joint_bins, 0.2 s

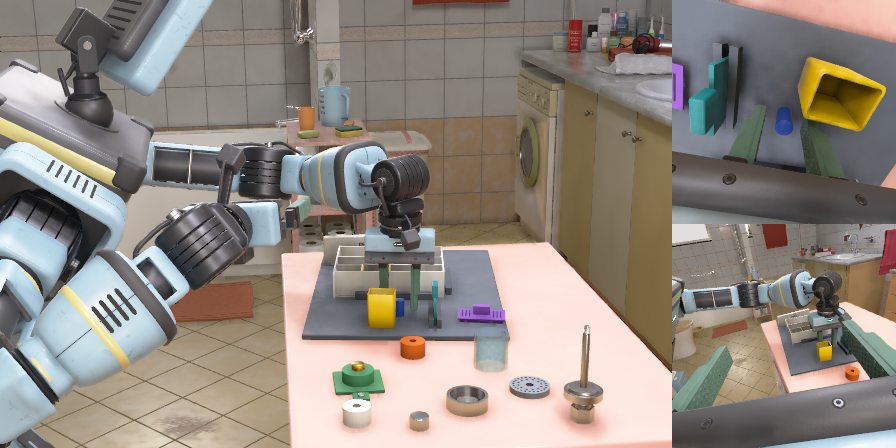R joints -6 67 60 133 -30 53 -55, 353 -285 283, 35 93 -7, 93 -35 9, 110. L joints 111 2 -75 61 -105 99 -48, 594 0 33, -1 0 -100, -97 24 1, 36. Torso joints 368. Base. Camera 286 -1466 603, 13 95 -28, 99 -15 -2

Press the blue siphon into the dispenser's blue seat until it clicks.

128 128 128 128 128 128 128 255 128 128 128 128 128 128 128 16 128 128 128 128
